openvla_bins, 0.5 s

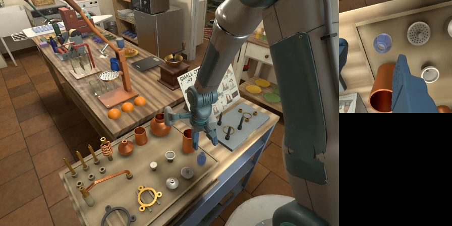R 110 130 760, 3 75 66, -98 15 -13, 64. Base. Camera 738, -3 -75 -66

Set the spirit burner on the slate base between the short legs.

58 179 98 129 145 141 181 128 128 128
